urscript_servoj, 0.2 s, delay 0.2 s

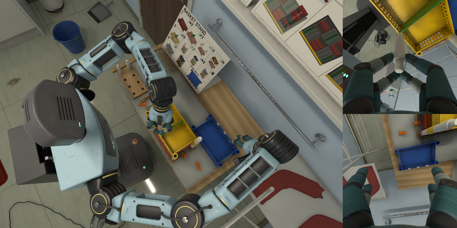R joints 114 33 -93 52 -80 110 111, 574 -288 369, 0 0 -100, 0 100 0, 112, tips 19 -66 131, 19 66 131, -19 66 131, -19 -66 131. L joints 105 18 -76 103 -60 87 60, 323 -66 338, -19 -30 -93, 86 -50 -1, 16, tips 18 15 130, 19 -17 131, -19 -7 128, -19 7 128. Torso joints 755. Base. Camera 271 -231 1066, 16 27 -95, 92 -39 4
servoj([1.9866, 0.5720, -1.6155, 0.9109, -1.4020, 1.9256, 1.9319]) # right
rq_move(0) # right
set_thumb([0.019, -0.066, 0.131]) # right
set_index([0.019, 0.066, 0.131]) # right
set_middle([-0.019, 0.066, 0.131]) # right
set_ring([-0.019, -0.066, 0.131]) # right
servoj([1.8353, 0.3087, -1.3258, 1.7894, -1.0510, 1.5123, 1.0466]) # left
rq_move(218) # left
set_thumb([0.018, 0.015, 0.130]) # left
set_index([0.019, -0.017, 0.131]) # left
set_middle([-0.019, -0.007, 0.128]) # left
set_ring([-0.019, 0.007, 0.128]) # left
set_torso([0.755])
set_base([0.000, 0.000, 0.0000])

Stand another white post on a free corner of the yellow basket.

servoj([1.8333, -0.0741, -1.3801, 1.3730, -1.1116, 1.4823, 0.9151]) # left
rq_move(252) # left
set_thumb([0.018, 0.006, 0.127]) # left
set_index([0.019, -0.001, 0.125]) # left
set_middle([-0.019, 0.000, 0.125]) # left
set_ring([-0.019, 0.000, 0.125]) # left
set_base([0.000, 0.000, 0.0001])
